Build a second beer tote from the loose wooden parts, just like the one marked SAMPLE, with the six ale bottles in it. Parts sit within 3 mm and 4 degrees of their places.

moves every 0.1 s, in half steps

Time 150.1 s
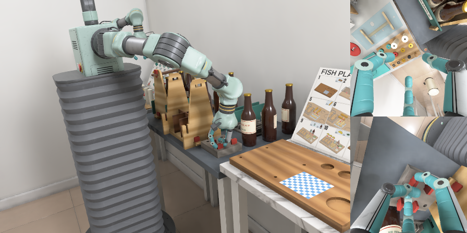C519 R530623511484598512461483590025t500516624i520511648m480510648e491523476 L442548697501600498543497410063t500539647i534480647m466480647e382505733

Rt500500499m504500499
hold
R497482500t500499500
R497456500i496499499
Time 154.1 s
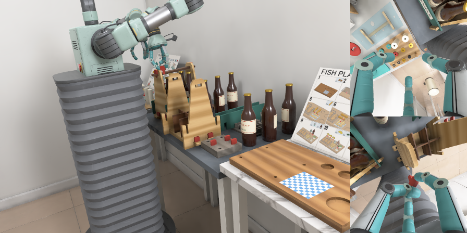C519 R477554603516596477462485409024t500516623i520511648m481511648e514483563 L442549698501600497543497410063t500539647i534480647m466480647e382505733

R482596536487456505500
R488600527487458505500
R490604519487458505500
R495606509487458505500
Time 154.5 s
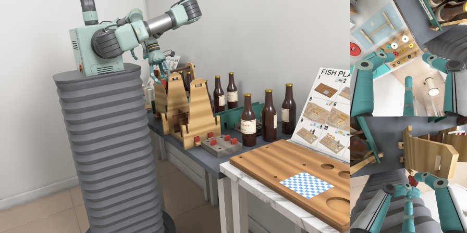C519 R475573608519594473488475404024t500515623i520511648m481511648e513494578 L442549698501600497543497410063t500539647i534480647m466480647e382505733

R497608500487458505500
R500608492486458506500
R503610486485458507500
R505610480485458507500
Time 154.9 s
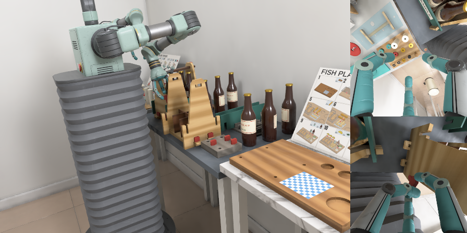C519 R475593607523592469514466407024t500516623i520511648m481511648e511506586 L442549698501600497543497410063t500539647i534480647m466480647e382505733

R508608477486460506500
R508606474487464507500
R508596474489472506500
R508580474
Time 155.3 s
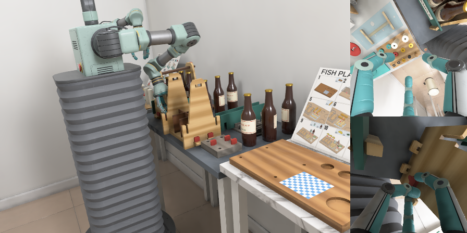C519 R477612603526591467535459416024t500516623i520511648m481511648e510518590 L442549698501600497543497410063t500539647i534480647m466480647e382505733

R507554481
R503528489
hold
hold
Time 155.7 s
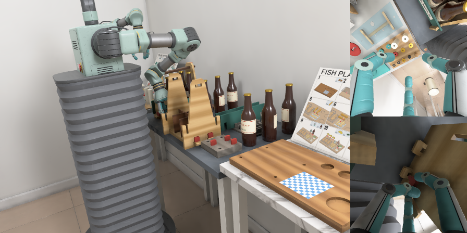C519 R478618602526591467536459416024t500515623i520511648m481511648e509523590 L442549698501600497543497410063t500539647i534480647m466480647e382505733

hold
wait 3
R500498494
hold
hold
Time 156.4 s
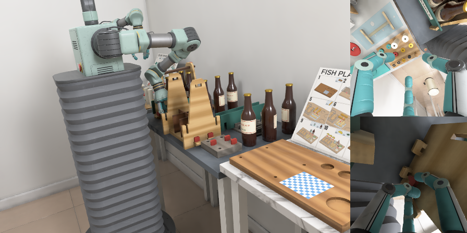C519 R478618601526591467536459416024t500516623i520511648m481511648e510523589 L442549698501600497543497410063t500539647i534480647m466480647e382505733

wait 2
Re497490506
Re490474519
Re485458530
Re484466529
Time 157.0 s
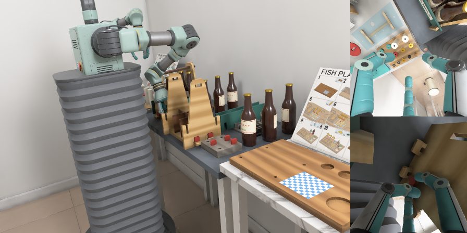C519 R478618601526591467536459416024t500515623i520511648m481511648e508520592 L442548698501600497543497410063t500539647i534480647m466480647e382504733

hold
hold
hold
hold
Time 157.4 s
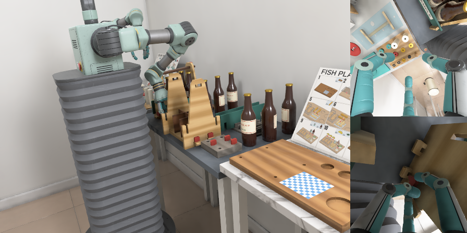C519 R478618601526591467536459416024t500515623i520511648m481511648e507517594 L442549698501600497543497410063t500539647i534480647m466480647e382504733

R500506494496498499500
R501512493491498497500
R501518493
R501516496496500499500e499522501
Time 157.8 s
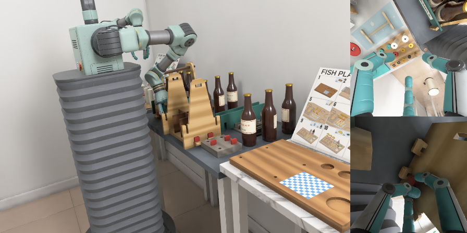C519 R478620601527589464536456418024t500516623i520511648m481511648e506519596 L442549698501600497543497410063t500539647i534480647m466480647e382504733

R498514496501500501500e508526486
R500512494506500503500e515524476
Re512514479
R500500497504500501500
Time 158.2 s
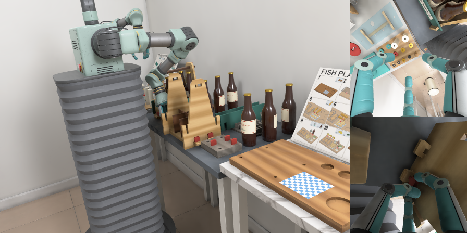C519 R479622600526590465536458417024t500516623i520511648m481511648e508523593 L442549698501600497543497410063t500539647i534480647m466480647e382505733

hold
hold
hold
Rt500500499i502501500m498501500
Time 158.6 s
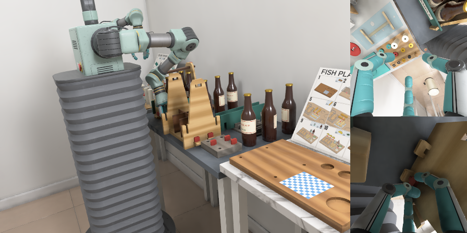C519 R478622601526590466536458417024t500515623i520511648m481511648e508523592 L442549698501600497543497410063t500539647i534480647m466480647e382505733

hold
hold
Ri502501500m498501500
Rt500500499
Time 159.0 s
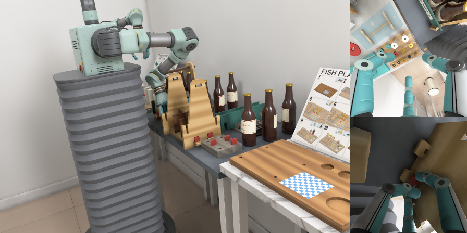C519 R478622600526590466536458417027t500515622i521512648m479512648e508523592 L442549698501600497543497410063t500539647i534480647m466480647e382505733

Ri502502500m498502500
Rt500501499
Rt500501498i502502499m498502499
hold
Ri502501499m498501499
Rt500501499m499500499
Rt500501500i500500499
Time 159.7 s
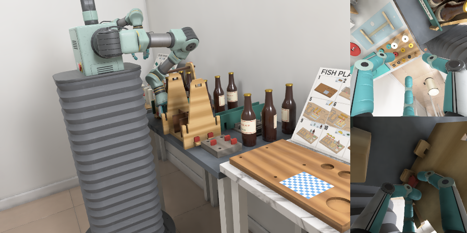C519 R478622601526590466536458417033t500517619i525514647m475514647e508523592 L442549698501600497543497410063t500539647i534480647m466480647e382505733

hold
R499498499503500500500t500500501
R497496509510500504500
R500494520517500508500t500499500
R512496525516500507500t500499500
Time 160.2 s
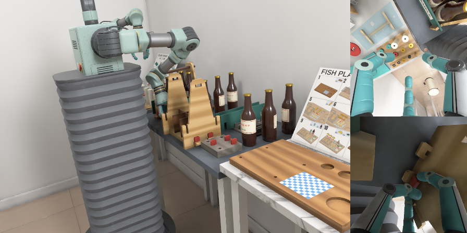C519 R478622602524592471537463415033t500517620i524514647m475514646e509523590 L442549698501600497543497410063t500539647i534480647m466480647e382505733

R526500522511500505500
R527504509t500500499
R521506495
R510514490
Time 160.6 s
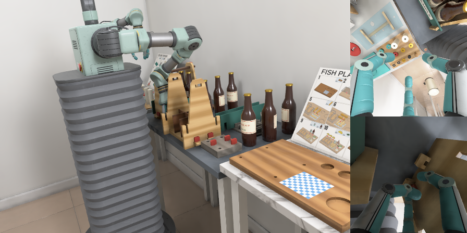C519 R483623605522594475538468413033t500517619i524514647m475514646e511522586 L442549698501600497543497410063t500539647i534480647m466480647e382505733

R503518491t500501499
R498514496
R497506497t500500501
Rm501501500
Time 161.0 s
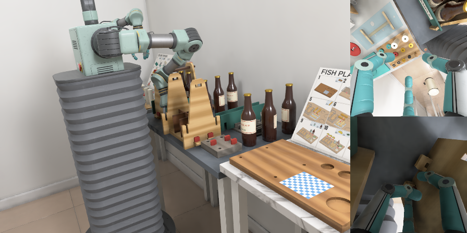C519 R483626605522594475538468413033t500517618i524514647m475514646e511525586 L442549698501600497543497410063t500539647i534480647m466480647e382505733

Rt500500502m500501500
Rt500500502
R499494499t500500502
R497476503
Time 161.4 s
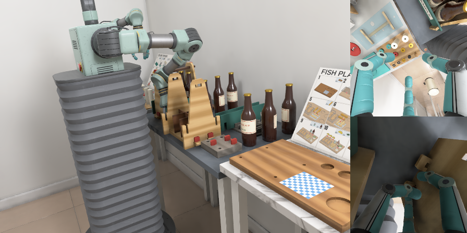C519 R483626605522594475538468413033t500517621i524514647m475514646e511525586 L442549698501600497543497410063t500539647i534480647m466480647e382505733

R496456507t500500499
R495440509t500499500
R494440506t500499500
R494458503t500500499
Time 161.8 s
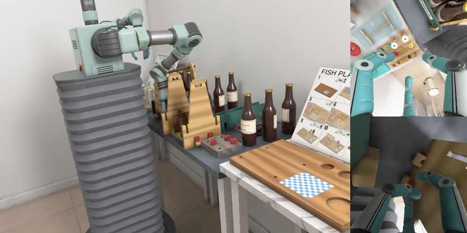C519 R482617606522594475538468413033t500516621i524514647m475514646e512517586 L442549698501600497543497410063t500539647i534480647m466480647e382505733

hold
hold
hold
R500498497t500499500
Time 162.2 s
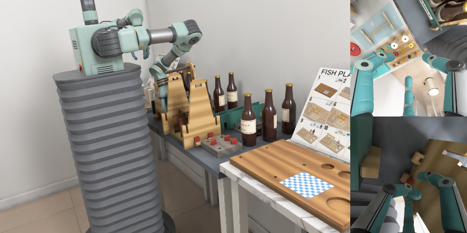C519 R482615607522594475538468413033t500517620i524514647m475514646e512516586 L442549698501600497543497410063t500539647i534480647m466480647e382505733

R500492497
R499464501
R497430506
R497396509t500500499
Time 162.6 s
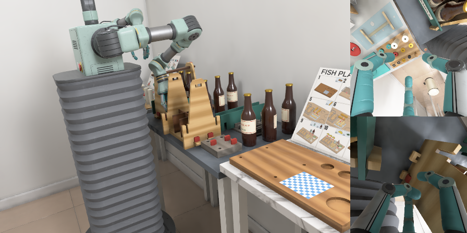C519 R482607608522594475538468413032t500516620i524514647m475514646e512511586 L442549698501600497543497410063t500539647i534480647m466480647e382505733

R497378509
R499370507
R500368506t500501498
R503368500500500503500
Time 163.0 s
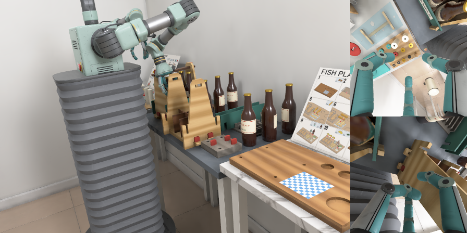C519 R482584610522594476538469413033t500517618i524514647m475514646e511493582 L442549698501600497543497410063t500539647i534480647m466480647e382505733

R506368494500500506500t500501499
R511370480500500508500
R516376466502500510500t500500501
R528392441503500511500
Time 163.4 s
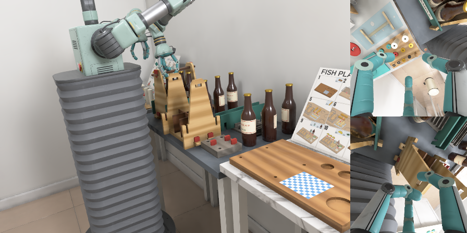C519 R484561606517596477540472413033t500517618i524514647m475514646e509476569 L442549698501600497543497410063t500539647i534480647m466480647e382505733

R538412420502498513500t500500502
R547442399502498513500t500500502
R553466387502500513500t500500502
R557486380503500511500t500500502
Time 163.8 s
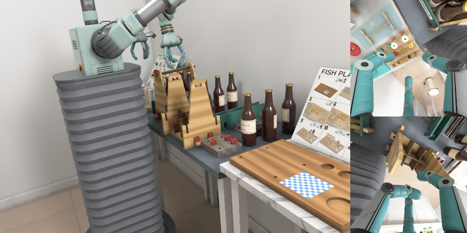C519 R493551588509597479543477413033t500517620i524514647m475514646e510470542 L442549698501600497543497410063t500539647i534480647m466480647e382505733

R558496381503500511500
R558502381503498511500t500500499
R558506381502498513500t500500499
R557508380503498511500
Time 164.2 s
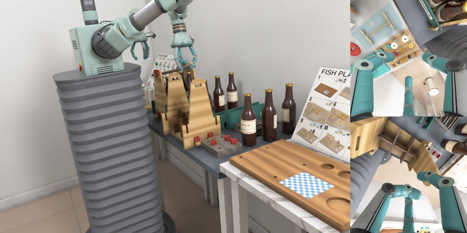C519 R504552567502598481545483413033t500517620i524514647m475515646e506475513 L442549698501600497543497410063t500539647i534480647m466480647e381505733

R558510381502500510500t500500499e462556375
R557518383502500510500t500500499e464574385
R556526384502498510500t500500501e464584399
R554542389502498510500t500500501e467590413
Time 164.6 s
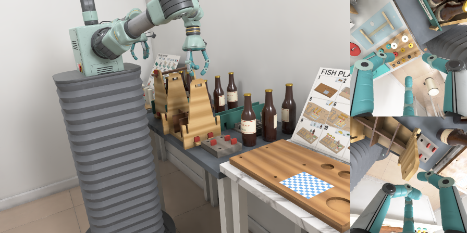C519 R514555546495599484547488412033t500517620i524514647m475515646e499487490 L442549698501600497543497410063t500539647i534480647m466480647e382505733

R549558397502498510500t500499500e470584433
R541582414500500511500t500499500e481578454
R530600434502500510500e488572469
R520616456502500507500t500500499e500558489
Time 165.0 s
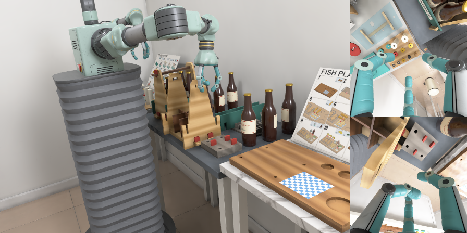C519 R521571531487598486548493412032t500516620i524514647m475515646e494503479 L442548697501600497543497410063t500539647i534480647m466480647e382505733

R512622470
R505626483
R501626490t500501499
R500626494
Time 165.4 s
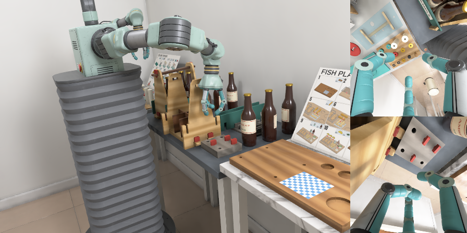C519 R522592528486598485548494412033t500517619i524514647m475515646e495511480 L442549698501600497543497410063t500539647i534480647m466480647e382505733

R499624499
R497606500t500500501
R497582500t500500502
R497546500t500500502
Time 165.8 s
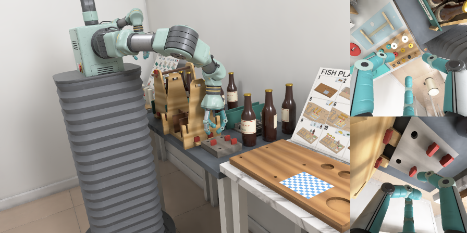C519 R522614527487598485548493412033t500517620i524514647m475515646e500518484 L443549698501600497543497410063t500539647i534480647m466480647e382505733

Rt500500502
Rt500500503
Rt500500501
Rt500499500
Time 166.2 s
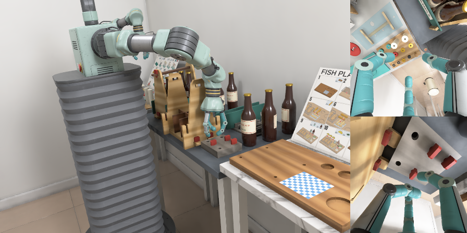C519 R522615528487598486548494412033t500517622i524514647m475515646e500519485 L442548698501600497543497410063t500539647i534480647m466480647e382505733

Rt500498500
Rt500499500
R497498500t500500499
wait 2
R499498501t500501499
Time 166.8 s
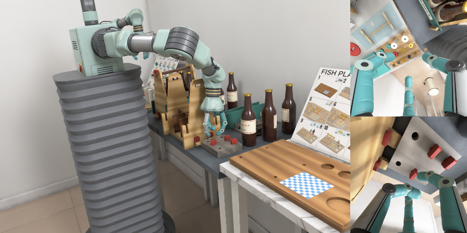C519 R522615528487598486548494412033t500516621i524514647m475515646e500519485 L442549698501600497543497410063t500539647i534480647m466480647e382505733

Rt500499500
hold
hold
R496512499500498500500
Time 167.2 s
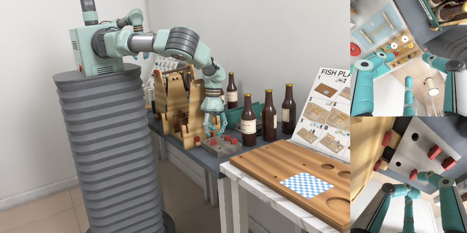C519 R522615528487598486548494412032t500516621i524514647m475515646e500519485 L442549698501600497543497410063t500539647i534480647m466480647e382505733

R496524499t500500499
R496530499
R497526500500498500500
R497522500t500501498
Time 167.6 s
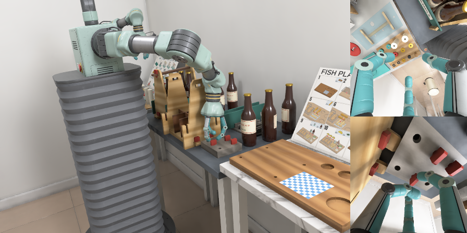C519 R522621528487598485549494413032t500516620i524514647m475515646e501521486 L442549698501600497543497410063t500539647i534480647m466480647e382505733

R497520500
hold
Rt500501499
hold
R499498499
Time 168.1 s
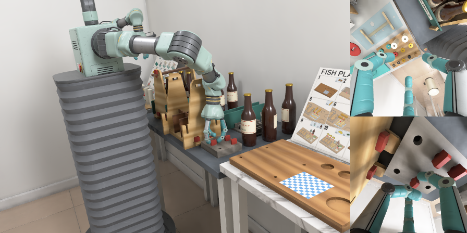C519 R522623528487598485549494413033t500517618i524514647m475515646e502523487 L442548698501600497543497410063t500539647i534480647m466480647e382505733

Rt500500501
Rt500500502i498499501m502499501
Rt500500502
Rt500500502
Rt500500503i498499501m502499501
Rt500500502m502499501
Rt500500499i498499500
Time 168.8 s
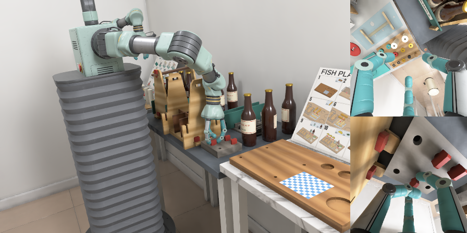C519 R522623528487598485549494413029t500517622i522513648m478513648e502523487 L442549698501600497543497410063t500539647i534480647m466480647e382505733

Rt500499500i497498500m502498500
Rt500499500m503498500
Rt500500499i497498500
Ri496498499m503498499
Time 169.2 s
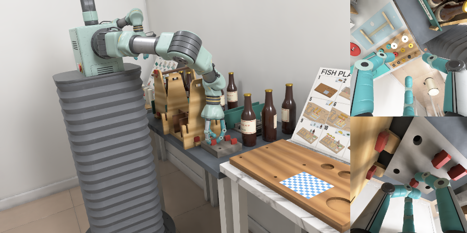C519 R522623528487598485549494413026t500517621i520511648m479511649e502523487 L442549698501600497543497410063t500539647i534480647m466480647e382505733

Rt500501500m504498499
Rt500500501
Rt500500502i497500499m504500499
Rt500500502
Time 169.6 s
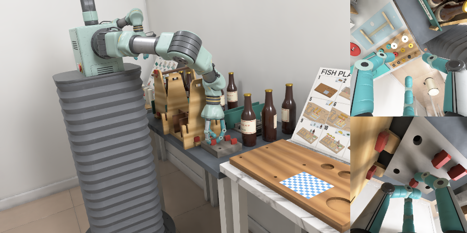C519 R522623528487598485549494413025t500517622i520510648m480511648e502523487 L442549698501600497543497410063t500539647i534480647m466480647e382505733

R497494500t500499503
R497470500
R500444500
R504418501
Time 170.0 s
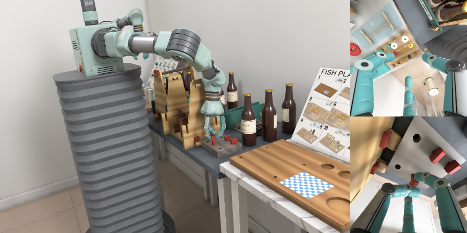C519 R522617528487598485549494413025t500516624i520510648m480511648e501521486 L442549698501600497543497410063t500539647i534480647m466480647e382505733

R513404504
R524392512497500500500
R536384523494500500500
R540378533493500499500
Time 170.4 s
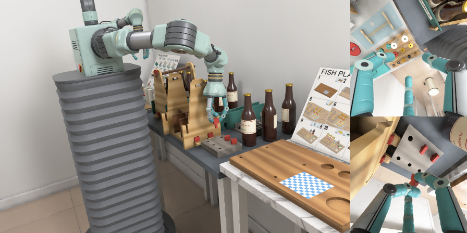C519 R527598530488598484549492413025t500516624i520510648m480511648e500514484 L442548697501600498543497410063t500539647i534480647m466480647e382505733

R539378543491500497500
R529384556
R521392570494500497500
R508404588494500497500
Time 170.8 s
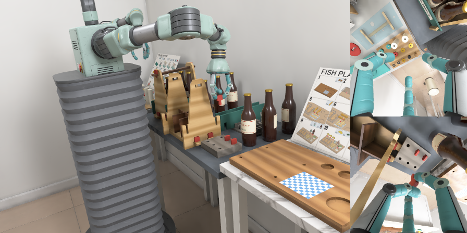C519 R533577541489597480549488414025t500516624i520510648m480511648e505504492 L442549698501600497543497410063t500539647i534480647m466480647e382505733

R497418602493502496500
R485434613494502497500
R474450619494500497500
R463468622494500497500
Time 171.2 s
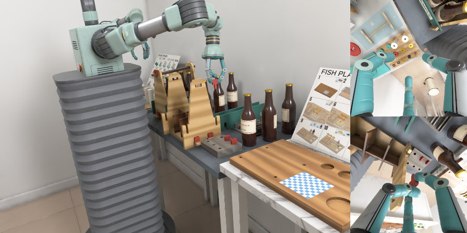C519 R531566562491597476548483414025t500516624i520510648m480511648e512496508 L442549698501600497543497410063t500539647i534480647m466480647e382505733

R452484623494500497500
R445500619494500497500
R440508617494500497500
R442518616
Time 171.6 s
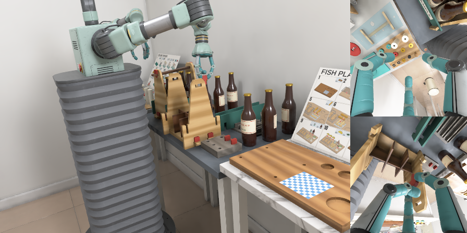C519 R521566584493596472548479415025t500516624i520510648m480511648e518494529 L442549698501600497543497410063t500539647i534480647m466480647e382505733

R444524616497500497500
R449532614497500497500
R451540614494500497500e501542632
R451554606494500497500e494552627
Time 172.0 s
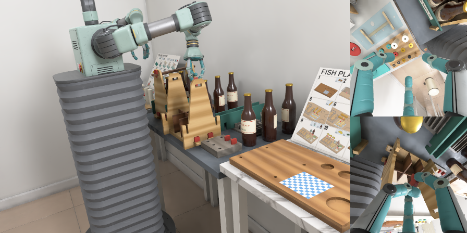C519 R512572606494595469548475416025t500516624i520510648m480511648e520499552 L442549698501600497543497410063t500539647i534480647m466480647e382505733

R450570590496500496500
R445590561497500497500
R441604532497500497500
R442612503497502497500
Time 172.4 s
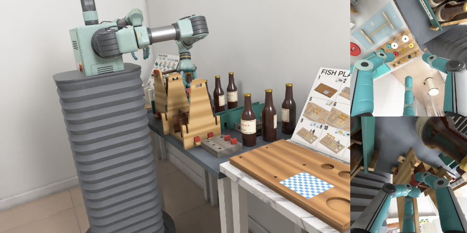C519 R503589617496594465547471417025t500516624i520510648m480511648e518511570 L442549698501600497543497410063t500539647i534480647m466480647e382505733

R444614483496500496500
R450612469
R457606464497500497500
R475590465
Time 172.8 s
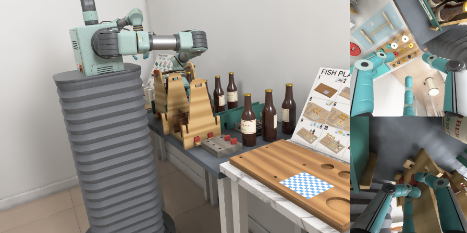C519 R494610612498593463546468417025t500516624i520510648m480511648e517526572 L442549698501600497543497410063t500539647i534480647m466480647e382505733

R490570473
R500540483500500500500
hold
R501502496
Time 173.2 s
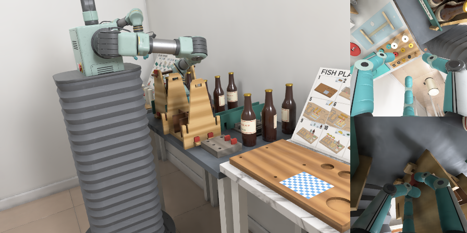C519 R494617609498593463546468417025t500516624i520510648m480511648e516533571 L442549698501600497543497410063t500539647i534480647m466480647e382505733

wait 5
R498498496
hold
hold
hold
hold
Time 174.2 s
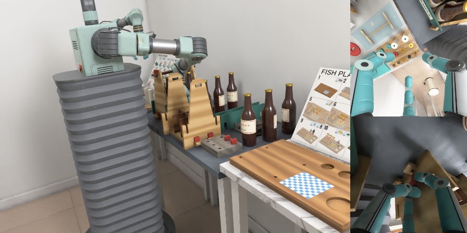C519 R494617609498593463546468417025t500516624i520510648m480511648e516533571 L442549698501600497543497410063t500539647i534480647m466480647e382505733

Re499472518
Re496452533
Re494436541
Re491434541
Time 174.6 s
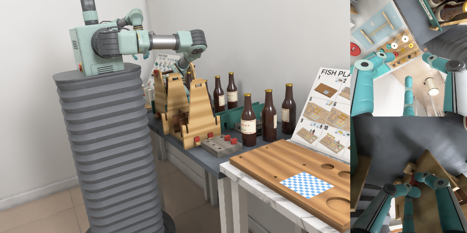C519 R494618609498593463546468417025t500516624i520510648m480511648e516526575 L442549698501600497543497410063t500539647i534480647m466480647e382505733

R500496497e487434546
Re484442546
Re485460533
hold
